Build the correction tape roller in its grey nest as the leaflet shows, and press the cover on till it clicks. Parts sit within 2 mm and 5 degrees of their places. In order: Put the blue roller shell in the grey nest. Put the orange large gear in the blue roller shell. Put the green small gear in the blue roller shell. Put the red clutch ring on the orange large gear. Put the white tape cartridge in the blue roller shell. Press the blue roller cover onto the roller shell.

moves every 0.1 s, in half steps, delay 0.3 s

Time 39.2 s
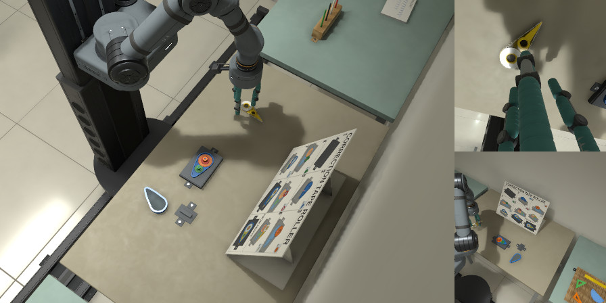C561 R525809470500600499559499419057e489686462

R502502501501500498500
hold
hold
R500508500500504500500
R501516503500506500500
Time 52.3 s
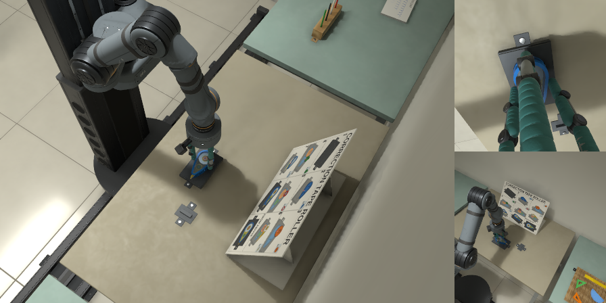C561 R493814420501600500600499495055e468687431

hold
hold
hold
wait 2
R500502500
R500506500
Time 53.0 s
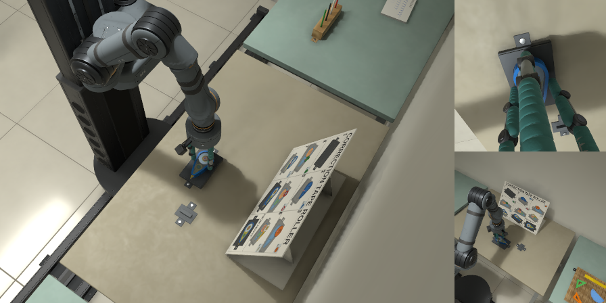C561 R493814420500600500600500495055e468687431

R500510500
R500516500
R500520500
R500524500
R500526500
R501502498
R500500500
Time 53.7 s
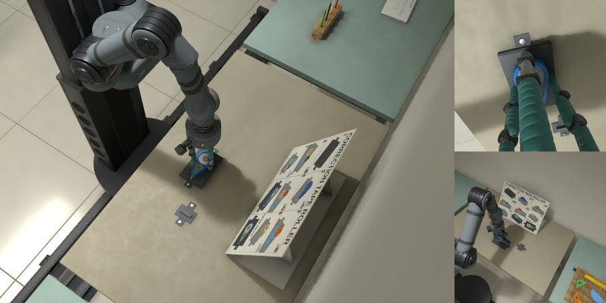C561 R493815420501600500600499494055e468688430

hold
hold
hold
hold
R500502500500500500510
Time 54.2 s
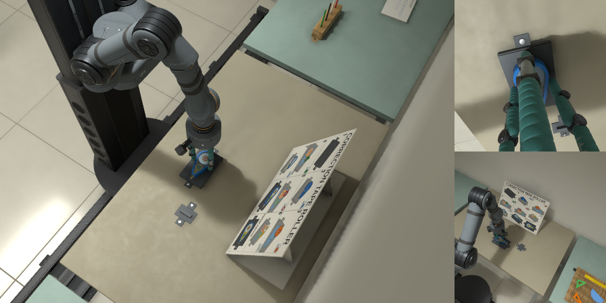C561 R493815420501600500600499494055e468688431

hold
R500500500
hold
R500496500
R500486500
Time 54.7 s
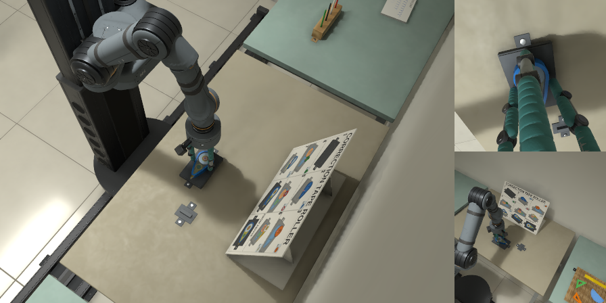C561 R493815420501600500600499495063e468688430

R500470500
R500450500
R500432500501500503525
R500424500
R500430500500500500500
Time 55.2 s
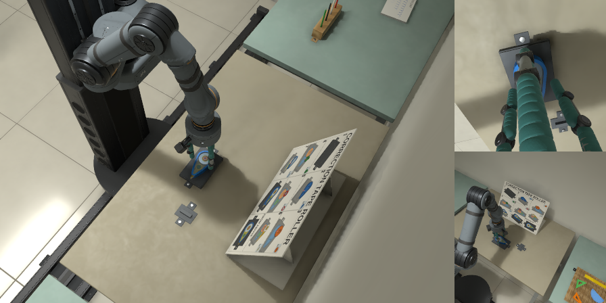C561 R493810420501600500600499495065e466685431

R500450500
R500472500
R500488500
hold
R500500500
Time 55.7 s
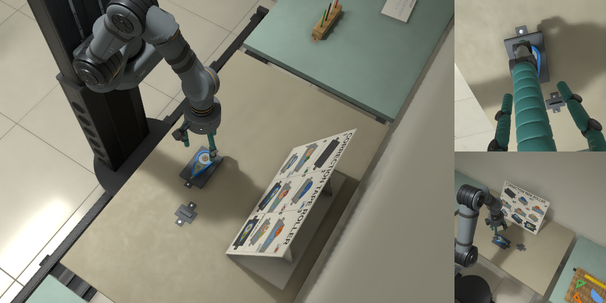C561 R493793420501600500600499495090e456676436

hold
hold
hold
hold
hold
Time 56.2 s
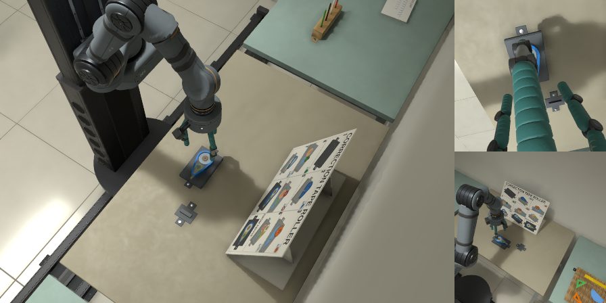C561 R493793420501600500600499495090e456675436

hold
hold
hold
hold
hold
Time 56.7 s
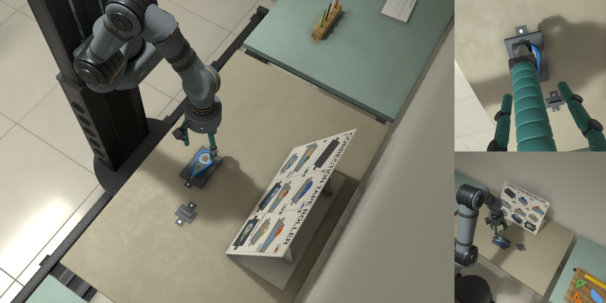C561 R493793420500600500600500495090e456675436

hold
hold
hold
hold
hold
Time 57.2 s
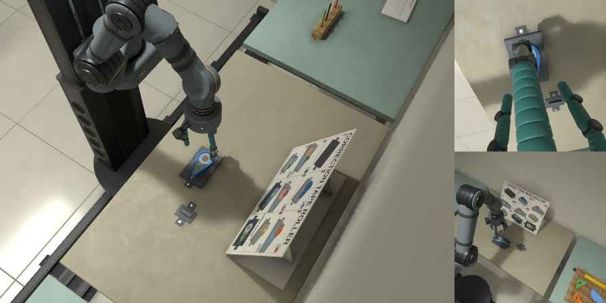C561 R493793420500600500600500495090e456675436

done
